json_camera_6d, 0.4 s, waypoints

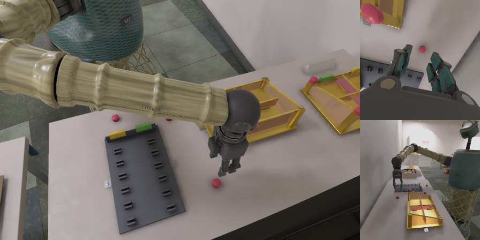R 121 115 644, 2 58 81, 31 77 -56, 47. Base. Camera 736, -1 -58 -82
{"arm": {"position": [0.121, 0.115, 0.644], "rotation": [0.949, -0.268, 0.166, 0.314, 0.770, -0.556], "gripper": 0.047}, "base": [0.000, 0.000, 0.000]}

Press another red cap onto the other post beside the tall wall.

{"arm": {"position": [0.120, 0.178, 0.704], "rotation": [0.949, -0.267, 0.168, 0.315, 0.768, -0.558], "gripper": 0.047}, "base": [0.000, 0.000, 0.000]}
